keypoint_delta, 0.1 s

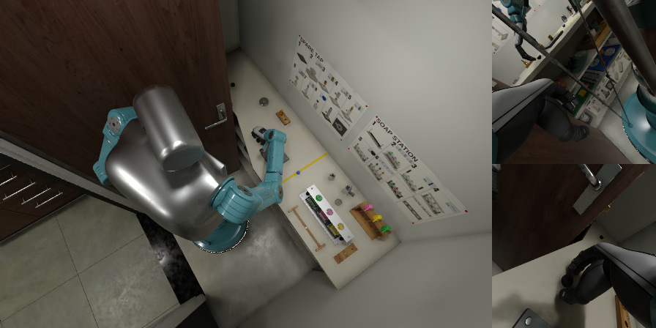R 45 1282 611, -2 100 3, -58 -3 82, 41, tips 15 18 125, 24 74 126, 7 74 126. L -307 1374 498, 4 100 0, -98 4 -21, 45, tips 15 -17 124, 24 -76 125, 7 -77 125. Base. Camera 2169, -2 94 34, 100 2 0

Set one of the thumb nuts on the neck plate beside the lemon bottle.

R499511500488499517511501485t500510500i499487500m500487500 L500500500496500499504500501t500500500i500499499m500500500 B500500500
